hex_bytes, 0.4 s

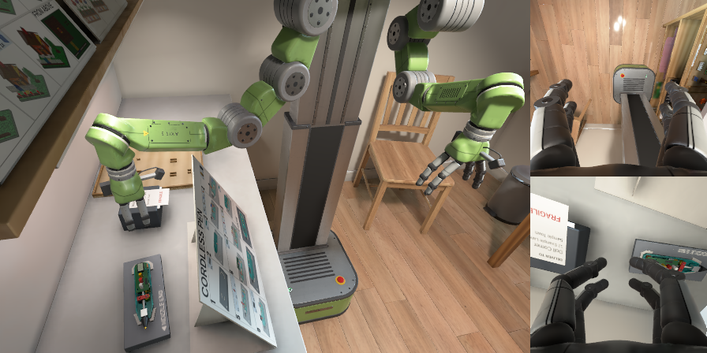R -307 595 538, -1 100 -1, 50 0 -87, 31, tips 19 -24 147, 18 23 146, -18 23 147, -18 -24 146. L 520 495 611, 0 100 0, -98 0 -22, 126, tips 18 74 147, 18 -74 147, -18 -74 147, -18 74 147. Base. Camera 734, 3 63 78, 100 -5 0

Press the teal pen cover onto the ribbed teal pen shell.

8356EA7F77EC803A2BC0E8008008008008008008008008008008008007FB7FF7FF800800800000800800800800800800800800800800800800800800800
